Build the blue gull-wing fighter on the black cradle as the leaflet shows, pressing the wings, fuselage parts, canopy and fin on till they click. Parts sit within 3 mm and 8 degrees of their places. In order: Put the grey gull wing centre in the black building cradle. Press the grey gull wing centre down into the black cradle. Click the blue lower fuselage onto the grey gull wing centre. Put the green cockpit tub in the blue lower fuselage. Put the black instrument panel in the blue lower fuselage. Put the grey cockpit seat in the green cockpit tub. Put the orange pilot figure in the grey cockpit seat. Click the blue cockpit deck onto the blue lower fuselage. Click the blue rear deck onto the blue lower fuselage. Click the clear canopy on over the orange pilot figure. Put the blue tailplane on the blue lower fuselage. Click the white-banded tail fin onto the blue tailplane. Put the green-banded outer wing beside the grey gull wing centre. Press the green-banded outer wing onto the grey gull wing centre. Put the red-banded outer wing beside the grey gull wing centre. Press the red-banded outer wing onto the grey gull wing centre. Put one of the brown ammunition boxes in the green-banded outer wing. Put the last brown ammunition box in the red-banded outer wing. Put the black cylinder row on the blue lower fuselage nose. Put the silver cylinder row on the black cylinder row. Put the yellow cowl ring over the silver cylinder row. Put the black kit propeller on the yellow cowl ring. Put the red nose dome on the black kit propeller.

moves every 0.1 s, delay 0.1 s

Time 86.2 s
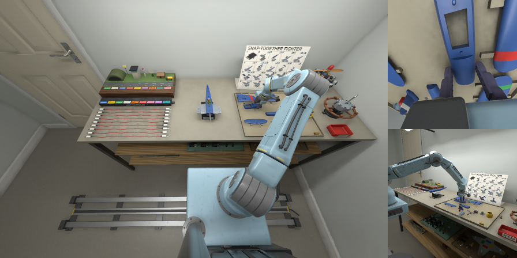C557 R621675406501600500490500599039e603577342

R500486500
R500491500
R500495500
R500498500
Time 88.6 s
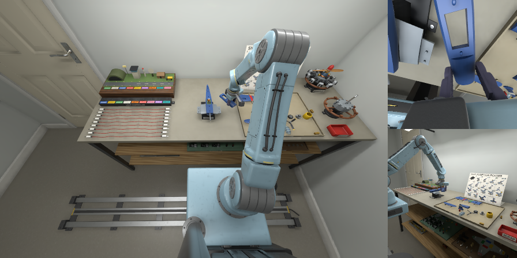C557 R559655394500600501586499552039e558545338

R463490493499519500500
R463490493500519500500
R463490492500519500500
R464491492500519500500
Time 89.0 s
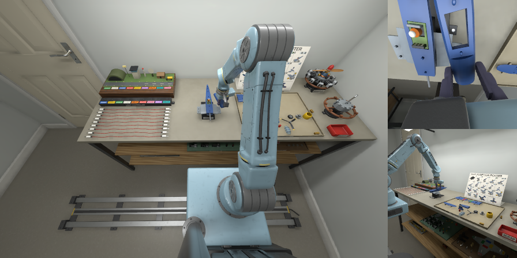C557 R543650391500600501597500525039e545541334

R466493493500518500500
R468494494500516500500
R475499495500511500500
R482503496500505500500
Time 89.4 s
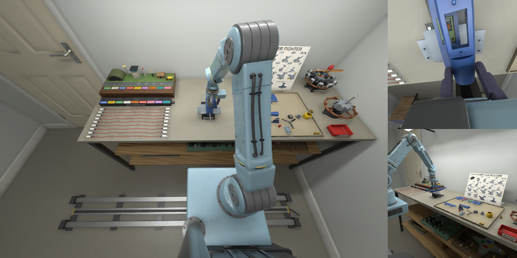C557 R529648389500600501600500502039e535540331

R491504498500502500500
hold
R500501500
hold
hold
